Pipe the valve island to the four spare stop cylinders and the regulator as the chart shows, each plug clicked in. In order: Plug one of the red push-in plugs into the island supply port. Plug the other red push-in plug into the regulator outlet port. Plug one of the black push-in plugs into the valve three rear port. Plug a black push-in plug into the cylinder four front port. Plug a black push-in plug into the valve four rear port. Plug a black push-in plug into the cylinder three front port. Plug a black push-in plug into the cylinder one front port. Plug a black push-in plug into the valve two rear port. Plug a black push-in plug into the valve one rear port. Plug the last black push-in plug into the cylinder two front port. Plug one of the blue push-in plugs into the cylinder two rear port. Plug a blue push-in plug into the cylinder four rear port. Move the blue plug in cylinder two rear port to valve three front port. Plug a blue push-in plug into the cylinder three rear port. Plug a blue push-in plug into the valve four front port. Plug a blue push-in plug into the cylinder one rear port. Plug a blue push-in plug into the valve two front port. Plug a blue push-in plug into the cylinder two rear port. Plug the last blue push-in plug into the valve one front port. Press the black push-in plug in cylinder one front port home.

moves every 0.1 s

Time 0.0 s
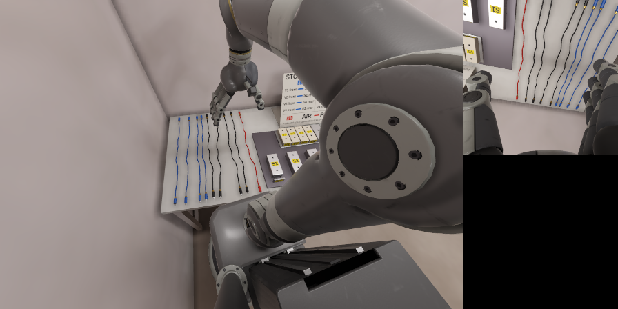C557 R504596357500600500405500469152t500408676i530590678m500590678r470590678e532519263 E483557

hold
Ri500503499r500503499
Ri500513494r500513494
Ri500520490r500520490
Ri500528482r500528482
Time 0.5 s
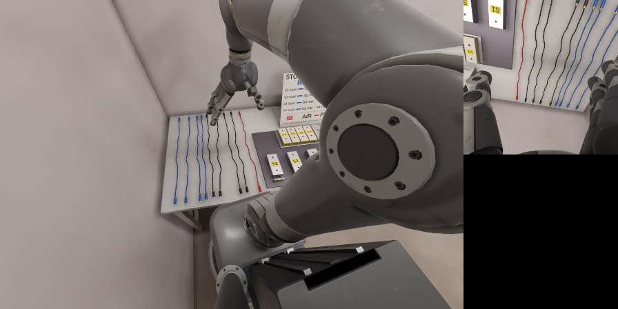C557 R504596357500600500405500469152t500408676i530605672m500590678r470605672e532519263 E483557

Ri500522485r500522485
Ri500515489r500515489
Ri500508494r500508494
hold
Rt500501500m500499500
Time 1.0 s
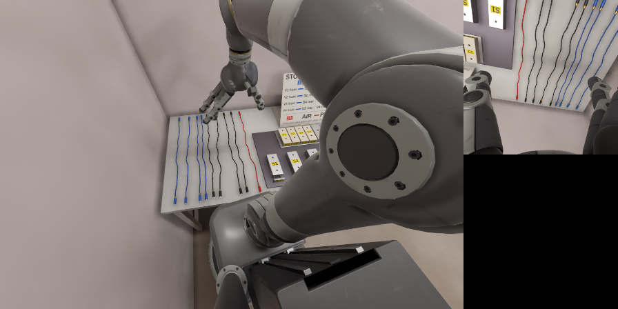C557 R504596357500600500405500469152t500407676i530624657m500590678r470624657e532519263 E483557

R500500500497500499500t500509500m500491500
R500500501492500498500t500512500m500488500
R499500503488500496500t500511500m500489500
R500501503485500495500t500509499m500490499
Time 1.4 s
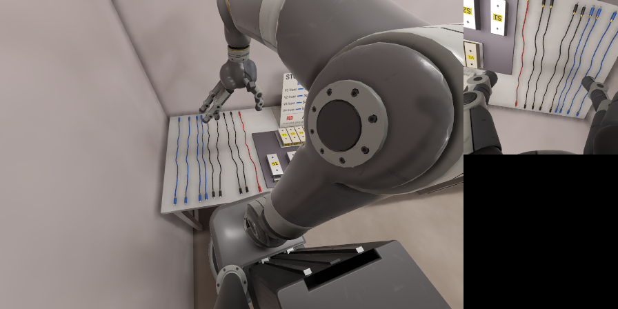C557 R504596357503599490405500469137t500418676i530625657m500578679r470625657e529519270 E483557

R499501502486500495500t500508499m500489499
R499501502488500496500t500507500m500489500
R500500500492500498500t500507500m500488500
R500500500496500499500t500507500m500488500
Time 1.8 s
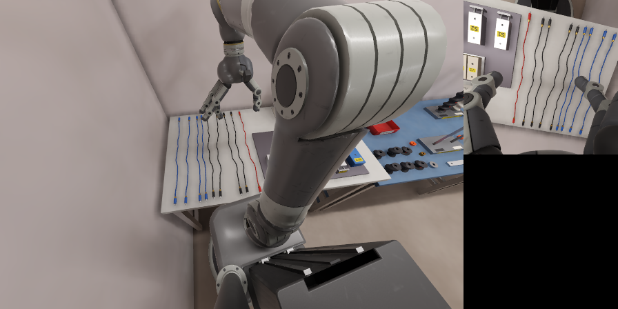C557 R504596357509596473405500469116t500426676i530625657m500566678r470625657e523519281 E483557

Rt500508500m500488500
Rt500508500m500488500
Rt500508500m500488499
Rt500509499m500488494
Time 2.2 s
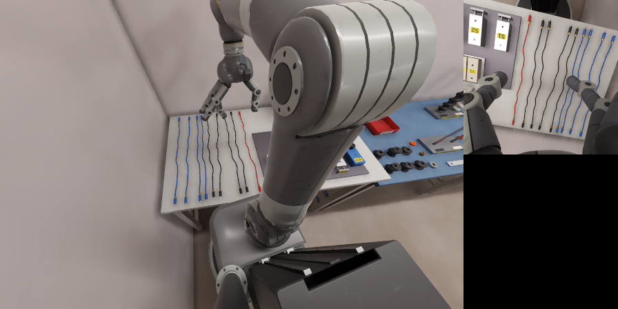C557 R504596357509595471405500469093t500435676i530625657m500551678r470625657e523520282 E483557

Rt500509500m500488489 B500500501
Rt500510500m500487484 B498500507
Rt500510500m500489487 B495500516
Rt500510499m500489492 B493500526
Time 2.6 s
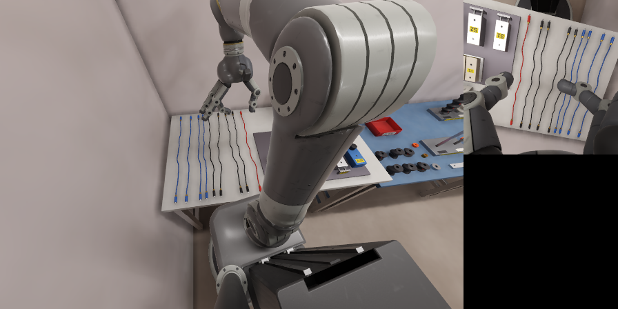C557 R504596357509595471405500469066t500445676i530625657m500534662r470625657e523520282 E483557

Rt500511493m500490498 B491500535
R499500500t500512488m500495500 B488500543
Rt500512484m500495500 B486499551
Rt500512487m500496500 B484499559
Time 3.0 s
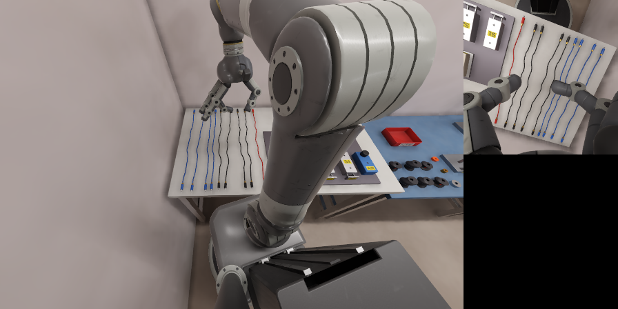C557 R503596357509595471405500469043t500460666i530625657m500526660r470625657e523520282 E483557

Rt500510492 B482499564
Rt500507497 B481499569
R500500499t500506500 B480499574
Rt500505501 B479498577
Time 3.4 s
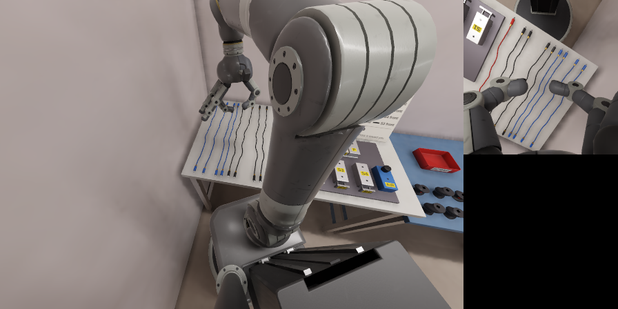C557 R503596357509595471405500469029t500470657i530625657m500522660r470625657e523520282 E483557

Rt500503500m500499499 B478498579
Rt500505498i500498502m500494497r500498502 B478498579
Rt500501500i500499500m500499500r500499500 B478498579
Rt500503499i500498502m500494498r500498502 B478498578
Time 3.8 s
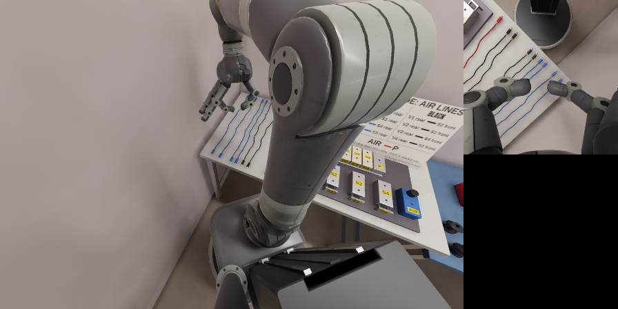C557 R503596357509595471405500469022t500474657i530624658m500519658r470624658e523520282 E483557

Rt500500501i500501499m500503502r500501499 B479498576
Rt500502501i500504496r500504496 B480498573
Ri500503497r500503497 B481499568
Ri500503497r500503497 B482499562
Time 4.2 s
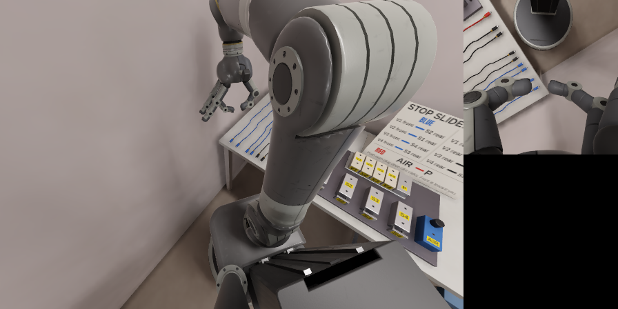C557 R503596357509595472405500469023t500475658i530622659m500521660r470622659e523520282 E483557

B484499557
Ri500504496r500504496 B486499550
B489499542
R501500501 B491499534
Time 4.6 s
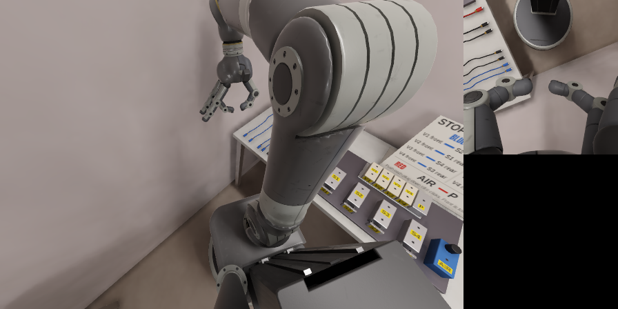C557 R503596357509595472405500469023t500476658i530622659m500522660r470622659e523520282 E483557

R501500501i500503497r500503497 B493499525
B496500515
R501500500i500503497r500503497 B498500505
B493500497
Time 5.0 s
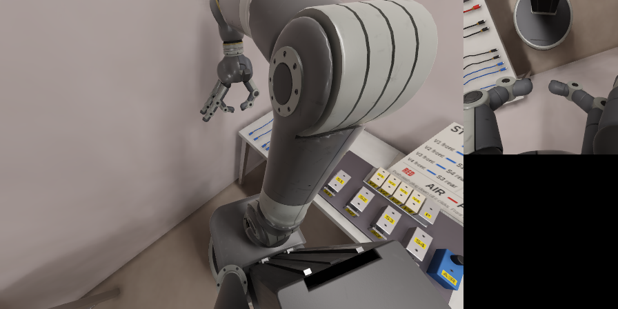C557 R504596357509595472405500469023t500476658i530621660m500522660r470621660e523520282 E483557

B482500489
R501499498 B468500479
Ri500503497r500503497 B456501470
R502499499 B448502463
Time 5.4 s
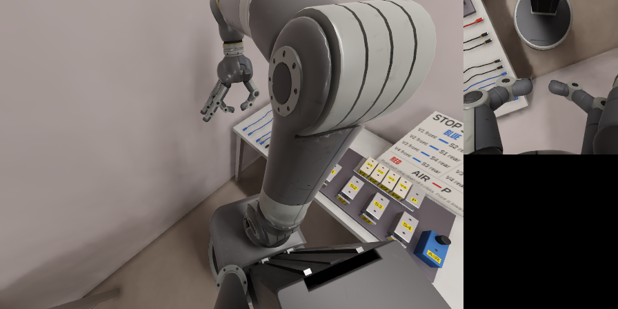C557 R504596357509595471405500469023t500476658i530621660m500522660r470621660e523520282 E483557

B442502460
Ri500503497r500503497 B439502460
B439502461
B443502463
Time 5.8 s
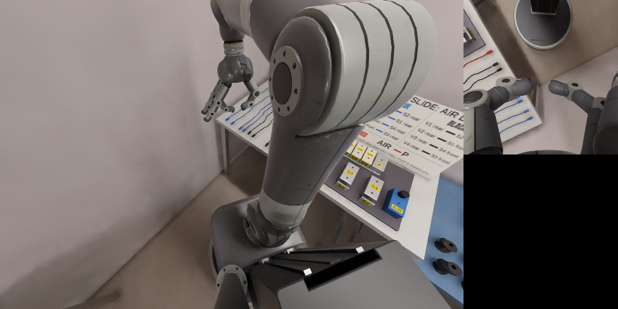C557 R504596357509595472405500469023t500476658i530619662m500522660r470619662e523520282 E483557

Ri500503497r500503497 B449502466
B458501472
Ri500503497r500503497 B469501481
Ri500507494r500507494 B481501489
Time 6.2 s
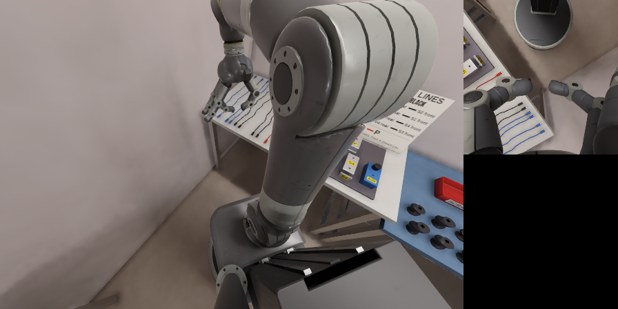C557 R504596357509596472405500469023t500476658i530617663m500522660r470617663e523520282 E483557

R498501502 B493500495
B502500494
B505500486
B507500476
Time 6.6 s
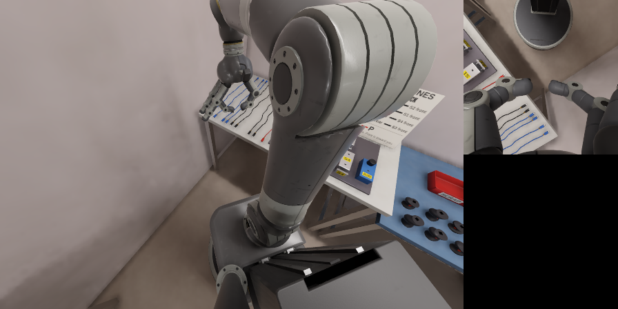C557 R504596357509595472405500469023t500476658i530624657m500522660r470624657e523520282 E483557

R502500499 B509500465
B511500456
R501500501500501500500 B513500449
B515500442
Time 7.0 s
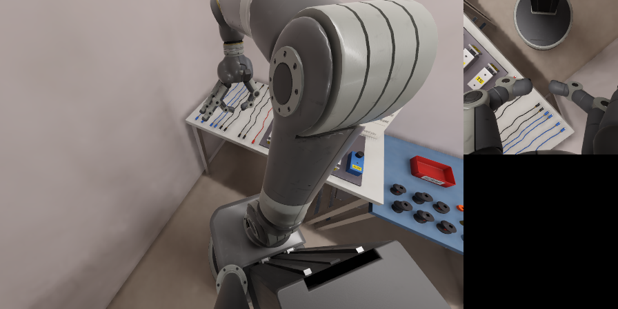C557 R504596357509595472405500470023t500476658i530625657m500522660r470625657e523520282 E483557

B517499435
B518499429
B519499425
R501500500 B519499422
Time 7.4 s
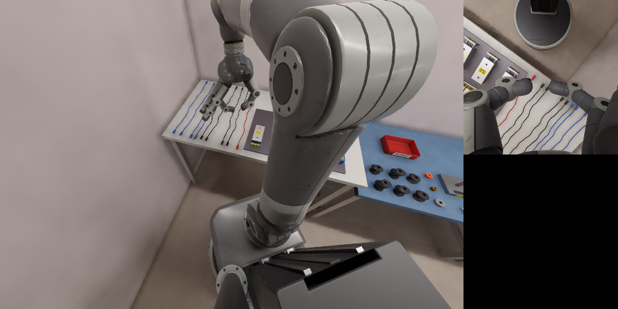C557 R504596357509595472405500470023t500476658i530625657m500522660r470625657e523520282 E483557

B520499420
B520499420
B520499420
B520499421
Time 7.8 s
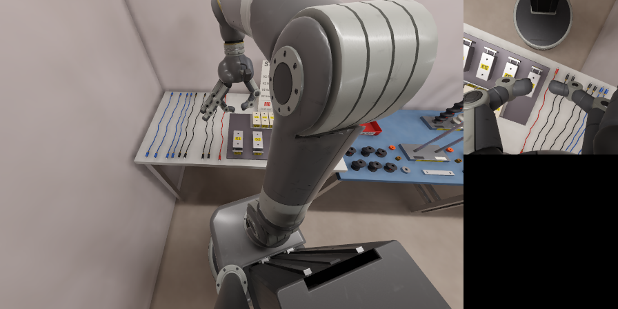C557 R504596357509595472405500470023t500476658i530625657m500522660r470625657e523520282 E483557

B520499424
B518499428
B516499433
B515499439
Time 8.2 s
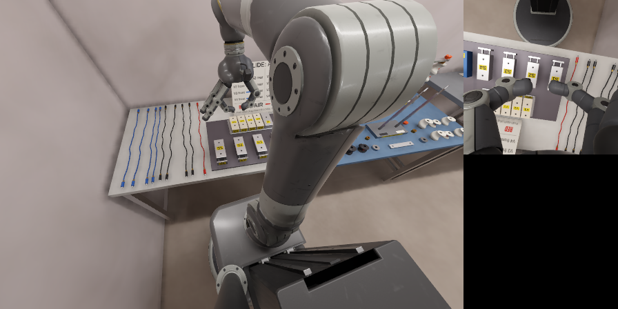C557 R504596357509595471405500470023t500476658i530625657m500522660r470625657e523520282 E483557

B514499446
R499500500 B512500455
B510500464
B507500472
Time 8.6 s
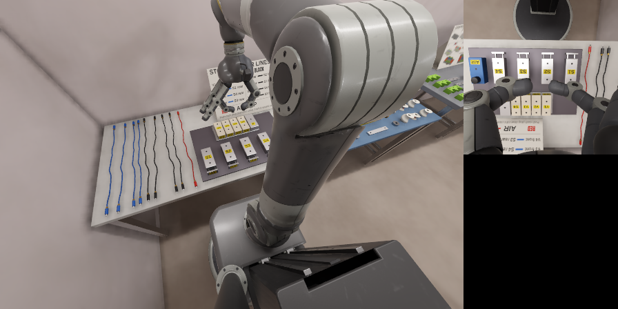C557 R504596357509595472405500470023t500476658i530625657m500522660r470625657e523520282 E483557

B504500481
R500500499 B502500491
R499500499
hold
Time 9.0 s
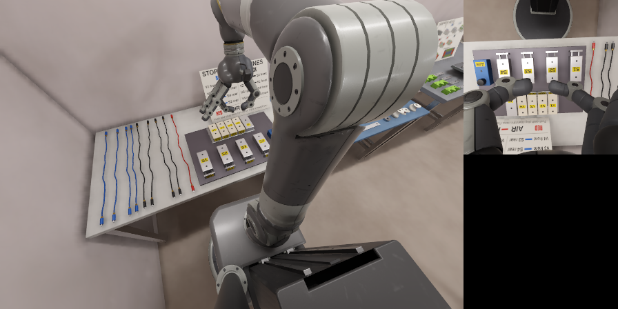C557 R504596357509595472405500470023t500476658i530625657m500522660r470625657e523520282 E483557

hold
hold
B500500500 E504500
E524500
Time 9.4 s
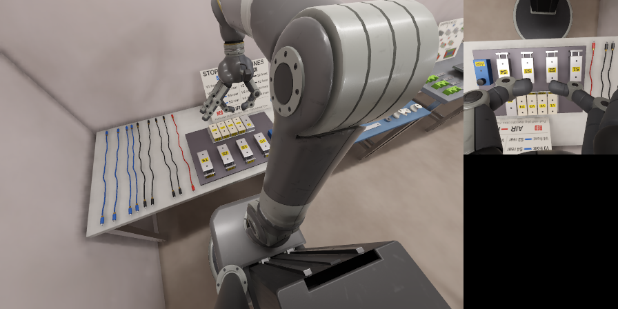C557 R505596357509595472404500471023t500476658i530625657m500522660r470625657e524520282 E483557

E554500
E583500
E598500
E591500
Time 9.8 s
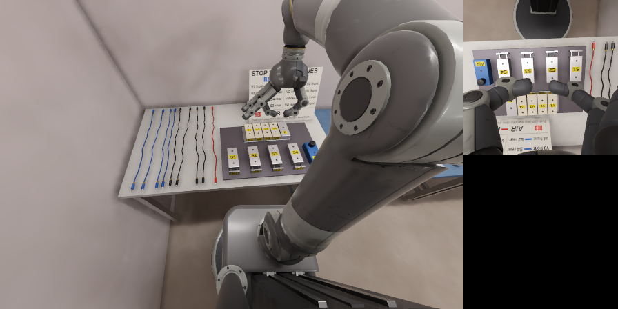C557 R548596348499595470400500505023t500476658i530625657m500522660r470625657e540520270 E503557

E564500
hold
hold
hold
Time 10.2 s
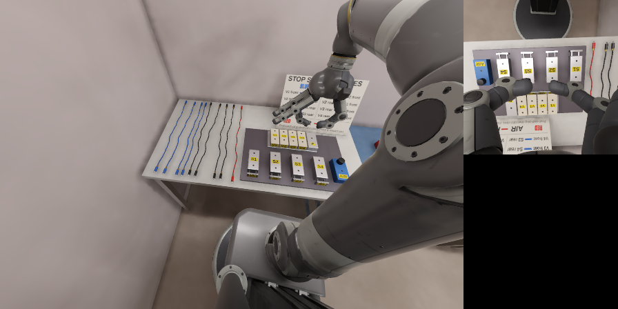C557 R567596338494595471402500521023t500476658i530625657m500522660r470625657e547520263 E512557

hold
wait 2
R495505499501501500500
R488511498
R479517496502502499500
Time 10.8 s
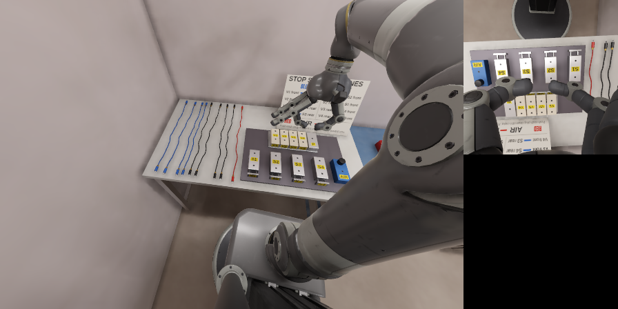C557 R565598338493596472403500522023t500476658i530625657m500522660r470625657e546519262 E513557

R472523495504504499500
R467528494505504499500
R464530494505504499500
R464531494505504499500
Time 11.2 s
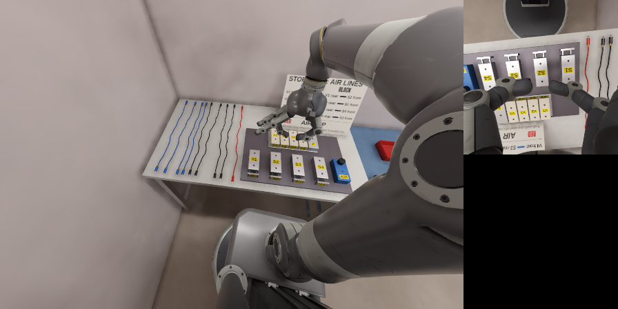C557 R551610335494597478404501528023t500476658i530625657m500522660r470625657e545519256 E513557

R464531494505504499500
R464531494505504499500
R464531494505504499500
R463531494505504499500
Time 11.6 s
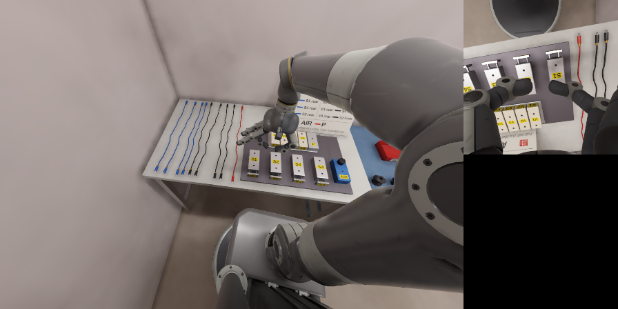C557 R535624333496599484406501534023t500476658i530625657m500522660r470625657e544519252 E513557

R463531494506504500500
R463531494506504500500
R464530494505505499500
R464531494505505499500
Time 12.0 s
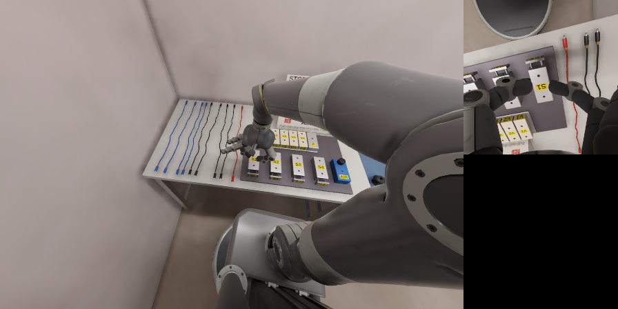C557 R519638330497600491409501541023t500476658i530625657m500522660r470625657e542519254 E513557

R464532494505504499500
R465533494505503499500
R468534495504503499500
R475533497503503499500
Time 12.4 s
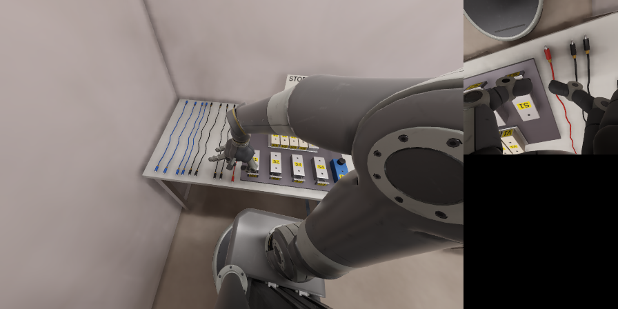C557 R504653328499600497411501546023t500476658i530625657m500522660r470625657e538520262 E513557

R482530497503502500500
R490524498
R496517499
R499509500
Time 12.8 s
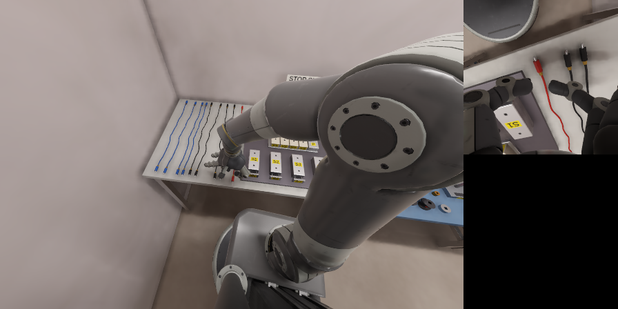C557 R499664327500600500412500548023t500476658i530625657m500522660r470625657e535521271 E513557

R500503500
hold
hold
R501504500498500503500
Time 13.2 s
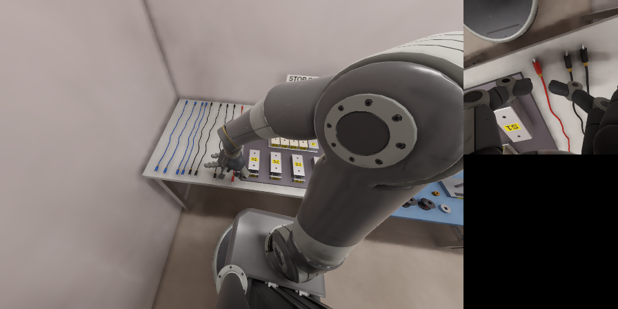C557 R499665327499600500412500548023t500476658i530625657m500522660r470625657e535522271 E513557

R501508500496501506500
R502514500494502509500
R502519500494502511500
R502521500494501510500
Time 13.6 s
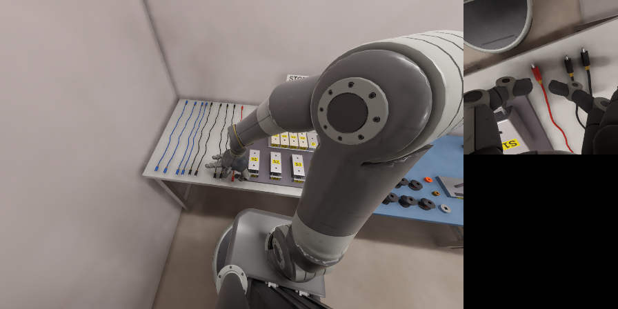C557 R499671326487599492414493550023t500476658i530625657m500522660r470625657e536524279 E513557

R501521500496501508500
R500517500498501505500
R500511500
R500505500500500501500
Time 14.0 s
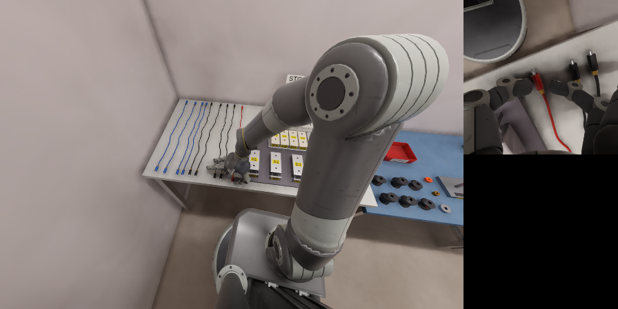C557 R499678326480597488415489552022t500477657i530625657m500522660r470625657e538527288 E513557

R501503501t500504501m500495500
hold
Rm500495500
Rt500504500m500495500
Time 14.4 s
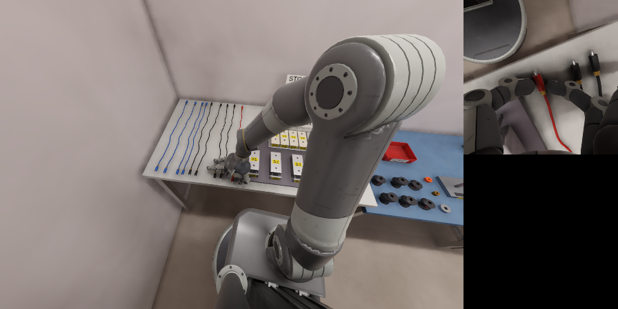C557 R499678326479597488415489552015t500479658i530625657m500518660r470625657e538527289 E513557

Rt500504500m500495500
Rm500495500
Rt500505499m500498500
Rt500503497m500495497
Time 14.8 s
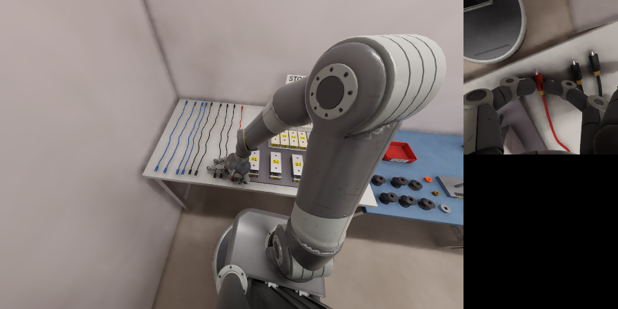C557 R499678326479597488415488552009t500481659i530625657m500513661r470625657e539527289 E513557

Rt500509494i500497503m500485491r500497503
Rt500515490i500493506m500476484r500493506
R500498502t500517489i500491508m500476483r500491508
R500494502t500518489i500492507m500475483r500492507
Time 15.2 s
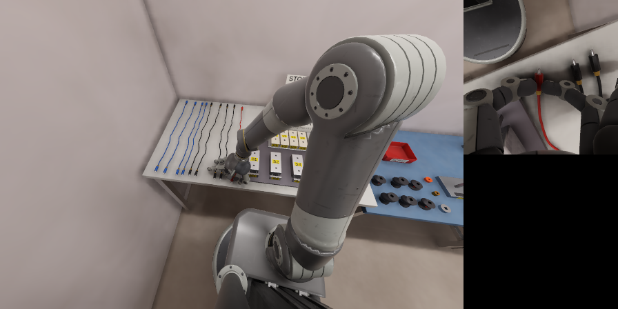C557 R499678326479597488415488552005t500482658i530619662m500511659r470619662e539527288 E513557

R500490502i500492506r500492506
R500486501t500517490i500492506m500476484r500492506
R500488500t500513492i500492505m500480488r500492505
R500494500t500510494i500492505m500485491r500492505
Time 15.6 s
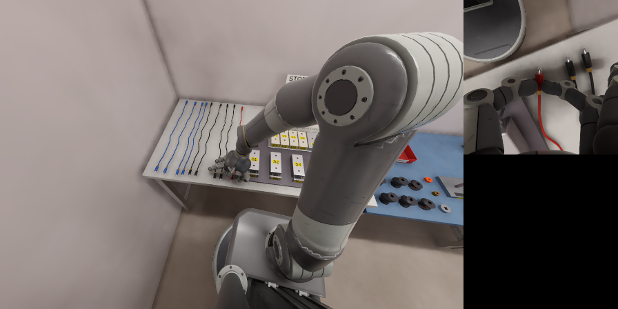C557 R499673326479597488415488551005t500483658i530610669m500511660r470610669e539525284 E513557

Rt500508495i500495503m500487493r500495503
Ri500495503r500495503
Ri500496502
R500497500500502500500
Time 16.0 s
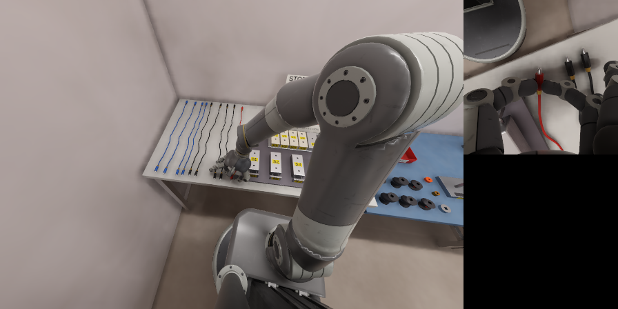C557 R499673326479597488415488551005t500483658i530603673m500511660r470603673e539525283 E513557

R498493501500505500500
R496492502500510500500i500497501
R494494504500515500500
R493497505500518500500t500509495i500497501m500486492
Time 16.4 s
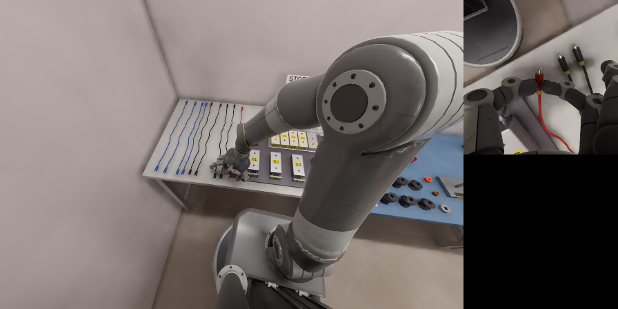C557 R498670327478597491424488563005t500483658i530599675m500511660r470602674e539524280 E513557

R492498504501518500500t500511494i500496501m500483490
R493501504501517500500t500512492i500496501m500481487
R493507504500517500500t500514491m500478485
R495514503500513500500t500516490m500476483
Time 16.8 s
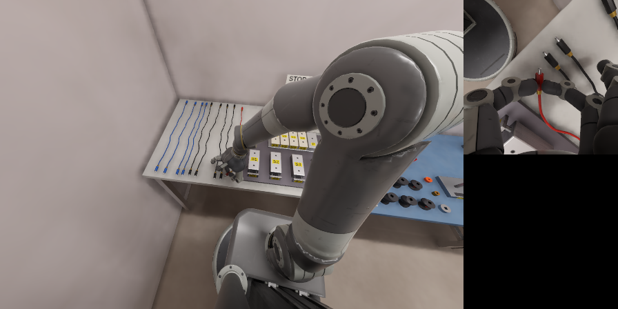C557 R494671330477597498443488582005t500483658i530594676m500511660r470602674e537524280 E513557

R497517501501507500500t500517489m500473481
R499515500
R500510500t500519488m500472480
R500506500500500500500t500510494m500485491
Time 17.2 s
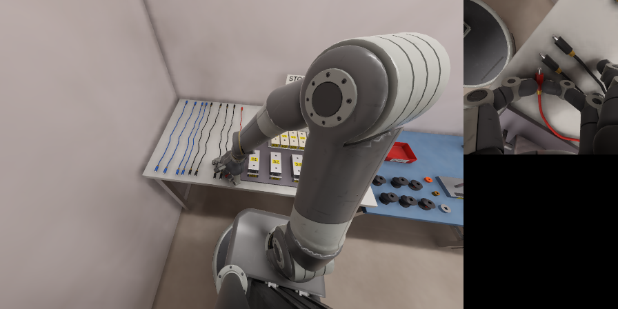C557 R493678330477597500449488585004t500483658i530594676m500511660r470602674e536526285 E513557

R500502500t500500499m500499500
Rt500498500m500501500
Rt500497500m500503500
Rt500496500m500504500
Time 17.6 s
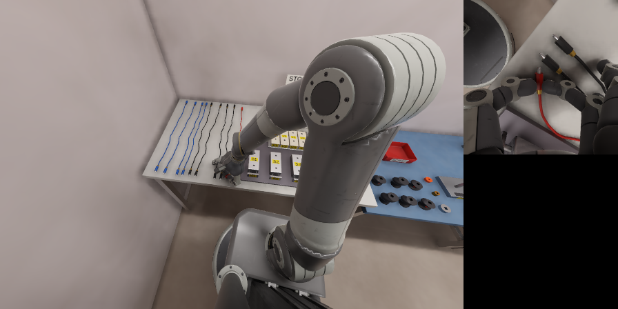C557 R493678330477597500449488585007t500482658i530594676m500512661r470602673e536526286 E513557

Rt500492500i500509496m500509500r500505497
Ri500519490m500509500r500516489
Rt500496500i500518490r500517488
Rt500499500i500516490
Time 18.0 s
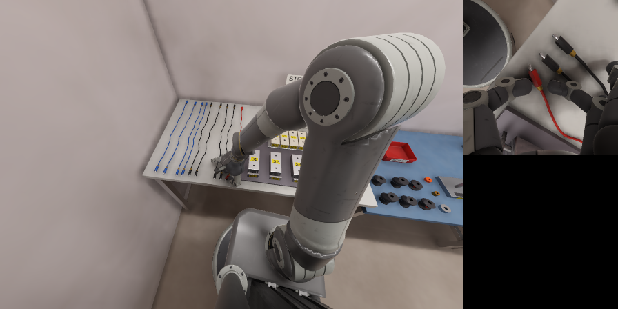C557 R493678330477597500449488585023t500475658i530609668m500521660r470614666e536526286 E513557

Ri500513490r500510492
Ri500511492
Ri500507494
Ri500504497r500502498
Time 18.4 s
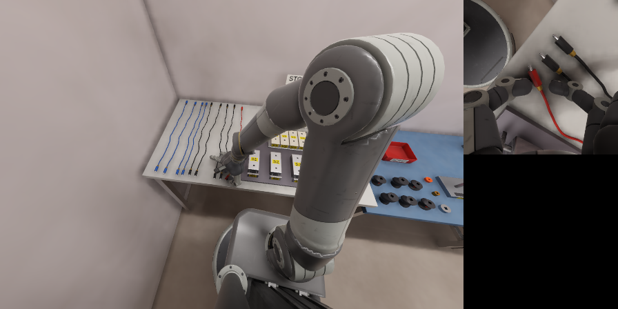C557 R493678330477597500449488585024t500475658i530624658m500522661r470624658e535526286 E513557

hold
Ri500504497
Ri500502498
hold
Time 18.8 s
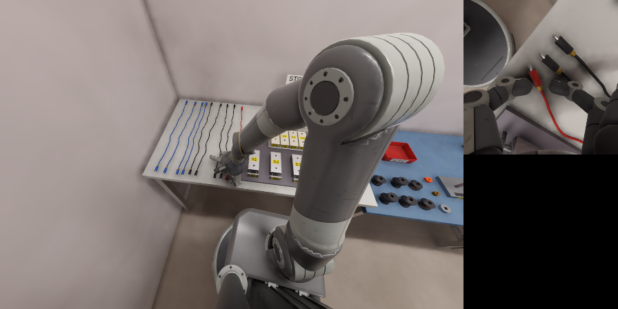C557 R493678330477597500449488585024t500475658i530624658m500522661r470624657e535526286 E513557

R500496500
R500488500500500501500i500502498
R502479502499498503500
R504471505496494505500
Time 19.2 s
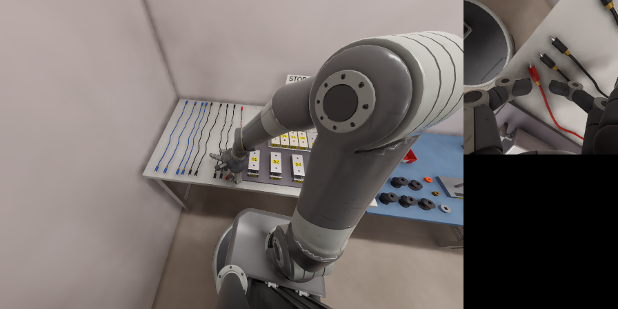C557 R494671330474597498447487584024t500475658i530622659m500522661r470624657e537524282 E513557

R507471509494490507500i500503497
R508479512492488508500
R509485513491487508500
R510488513490486508500
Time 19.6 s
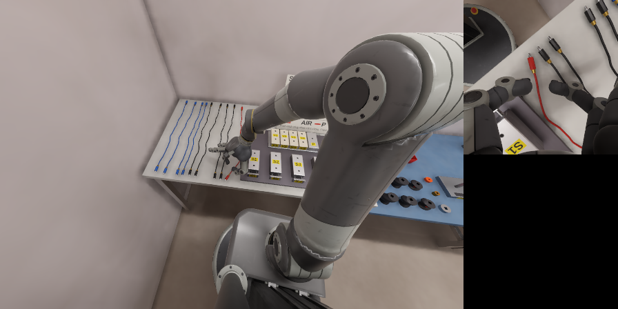C557 R497662335465592482434490574024t500475658i530622659m500522661r470625657e542525283 E513557

R510489513490486508500e508512529
R509490513490487508500
R506497510490488506500
R504509505492490505500
